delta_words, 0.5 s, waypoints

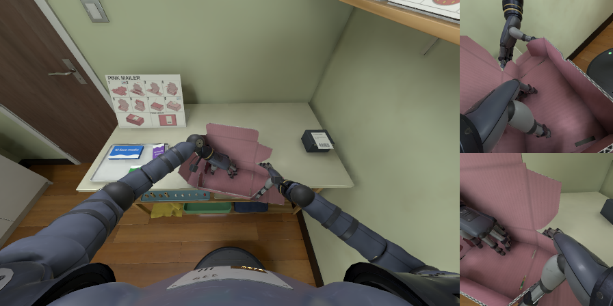R 124 622 328, -63 77 13, 20 0 98, 96, tips 16 -32 111, 21 127 109, 4 127 111, -12 126 109, -30 121 88. L -37 654 381, 0 100 1, -99 0 16, 88, tips 15 1 126, 21 -97 127, 4 -107 125, -12 -102 121, -28 -100 105. Base. Head 0 52. Camera 1451, 0 79 62, 100 0 0

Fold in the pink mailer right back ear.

R left 4 down 4 near 4 tipnear 1t500496495i500504495m500503497r500505495l500504495 L left 3 down 10 near 2 tipaway 0 close 15t500497501i500499499m500505501r500500500l500498499 B500500500 E496498
